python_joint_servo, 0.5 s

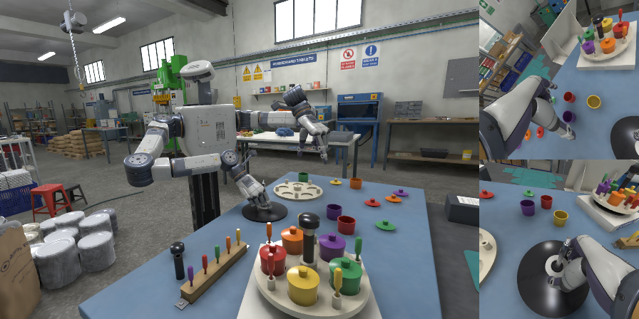R joints 67 29 -87 112 32 -66 99, 513 39 32, -2 42 -91, 100 0 -3, 33, tips 15 14 124, 15 79 125, 7 45 63, -10 42 56, -22 42 51. L joints 88 33 -70 89 59 -86 51, 658 140 236, 0 0 -100, -100 1 0, 72, tips 15 12 123, 15 -105 124, 6 -44 75, -10 -40 67, -21 -39 59. Torso joints 692. Base. Camera 1217 -420 416, -87 44 -23, 47 88 -5
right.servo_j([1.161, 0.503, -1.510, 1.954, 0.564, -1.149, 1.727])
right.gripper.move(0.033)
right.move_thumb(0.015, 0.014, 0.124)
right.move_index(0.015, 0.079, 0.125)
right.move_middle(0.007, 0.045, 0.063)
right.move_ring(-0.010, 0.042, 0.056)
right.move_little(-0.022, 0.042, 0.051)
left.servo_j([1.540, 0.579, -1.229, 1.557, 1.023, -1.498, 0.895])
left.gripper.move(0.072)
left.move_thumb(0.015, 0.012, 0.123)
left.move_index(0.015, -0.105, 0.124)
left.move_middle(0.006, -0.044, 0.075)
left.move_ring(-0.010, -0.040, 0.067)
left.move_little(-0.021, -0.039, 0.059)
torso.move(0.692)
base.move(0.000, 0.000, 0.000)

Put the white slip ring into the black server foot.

right.servo_j([1.164, 0.504, -1.508, 1.955, 0.570, -1.151, 1.725])
right.gripper.move(0.048)
right.move_thumb(0.015, 0.003, 0.124)
right.move_index(0.015, 0.090, 0.125)
right.move_middle(0.007, 0.044, 0.068)
right.move_ring(-0.010, 0.041, 0.058)
right.move_little(-0.022, 0.041, 0.053)
left.servo_j([1.317, 0.934, -1.115, 1.872, 1.224, -1.252, 0.683])
left.gripper.move(0.040)
left.move_thumb(0.015, -0.009, 0.124)
left.move_index(0.016, -0.085, 0.125)
left.move_middle(0.007, -0.043, 0.076)
left.move_ring(-0.010, -0.040, 0.066)
left.move_little(-0.022, -0.038, 0.060)
